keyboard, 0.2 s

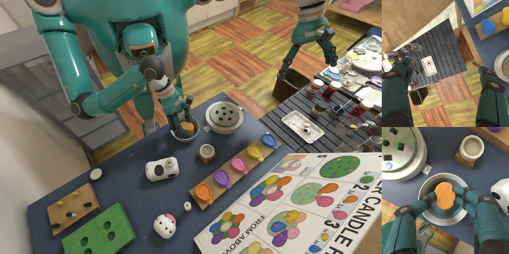R -36 519 356, 35 91 -21, -36 -8 -93, 31, tips 0 -25 146, 12 23 147, -12 24 147. L 353 362 458, 29 92 -26, -95 27 -14, 126, tips 0 75 145, 12 -74 147, -12 -74 147. Base. Camera 568, -3 83 56, 100 4 0

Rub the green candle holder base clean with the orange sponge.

R> d25 r22 w6 x15
